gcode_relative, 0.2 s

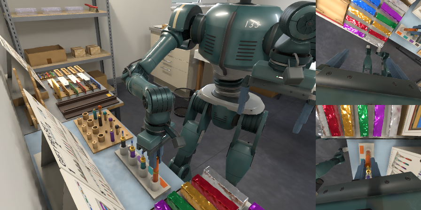R 492 -31 910, 1 -1 -100, 100 -3 1, 15. L 371 200 1101, 0 0 -100, 0 -100 0, 110. Base. Camera 837 224 1355, -70 -51 -51, -60 80 2

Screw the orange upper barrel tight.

T1 G91 G1 X0.7 Y-0.4 Z0.6 A0.3 B0.0 C0.2 S0.0
